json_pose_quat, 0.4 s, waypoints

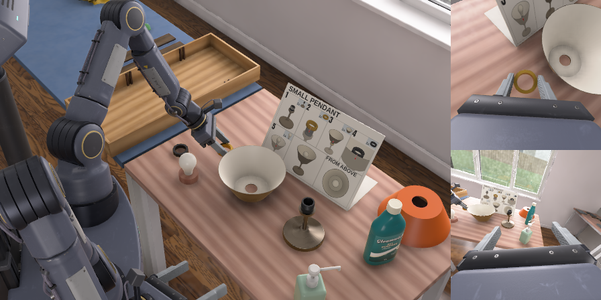R 293 -259 338, 86 47 -17, 50 -80 34, 110. L 476 381 60, 59 -16 -79, -22 -97 3, 50. Base. Camera 210 -896 1323, 15 70 -70, 98 -21 0
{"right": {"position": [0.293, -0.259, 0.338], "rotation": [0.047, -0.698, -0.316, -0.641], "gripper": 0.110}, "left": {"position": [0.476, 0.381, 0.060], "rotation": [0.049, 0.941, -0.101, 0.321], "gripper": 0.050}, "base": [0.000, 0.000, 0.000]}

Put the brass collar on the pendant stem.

{"right": {"position": [0.293, -0.258, 0.338], "rotation": [0.047, -0.697, -0.316, -0.641]}, "left": {"position": [0.438, 0.358, 0.173], "rotation": [0.080, 0.930, -0.170, 0.317], "gripper": 0.040}}
